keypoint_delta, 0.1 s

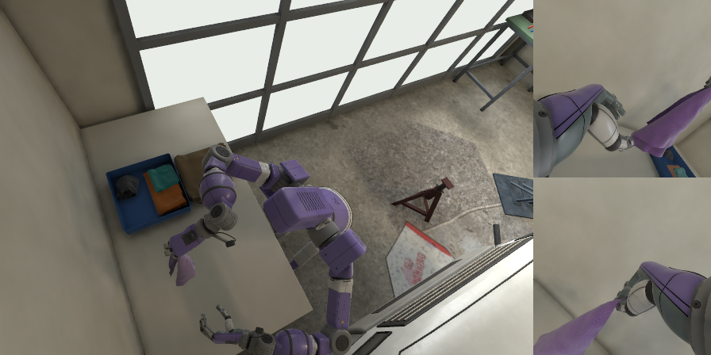R -151 1016 235, -41 91 -7, -73 -37 -58, 0, tips 13 42 124, 22 49 125, 4 48 125, -13 47 122. L -22 1214 72, -52 26 81, 85 8 52, 44, tips 15 -18 125, 21 -76 125, 4 -76 125, -13 -76 122. Base. Camera 1469, 13 87 47, 99 -15 0

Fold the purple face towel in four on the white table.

R500500500503502502496499497t505526488i497483492m501493496r500500500 L500500500504500502496500498t500500500i500500500m500500500r500500500
